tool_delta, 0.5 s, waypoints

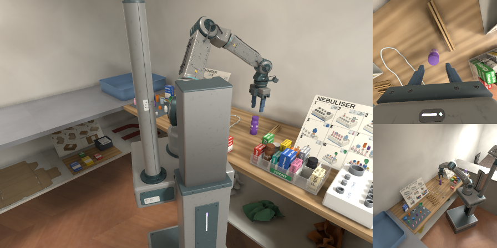R 374 485 1099, 0 100 0, 38 0 -93, 55. Base. Camera 1450, -1 46 89, 100 2 0

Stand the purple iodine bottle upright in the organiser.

R499496563500500500500 B500500500
